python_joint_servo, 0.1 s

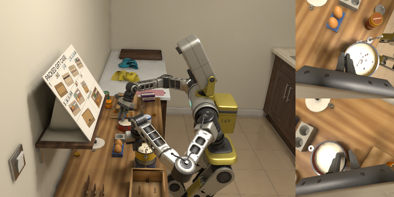R joints 65 55 -66 100 -102 71 -4, 512 -220 48, 30 30 -91, 71 -70 0, 26. L joints 62 62 -49 118 -85 90 -24, 395 208 125, 8 -35 -93, -97 -24 0, 5. Torso joints 350. Base. Camera 336 1408 981, 1 -90 -43, -100 -2 3
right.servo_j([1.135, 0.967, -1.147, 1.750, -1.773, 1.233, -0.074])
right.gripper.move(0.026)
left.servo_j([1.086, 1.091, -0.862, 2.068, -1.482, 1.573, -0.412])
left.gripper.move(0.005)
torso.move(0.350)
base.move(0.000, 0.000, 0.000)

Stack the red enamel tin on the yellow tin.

right.servo_j([1.133, 0.969, -1.147, 1.750, -1.775, 1.230, -0.075])
left.servo_j([1.033, 1.099, -0.882, 2.071, -1.518, 1.525, -0.432])
left.gripper.move(0.000)
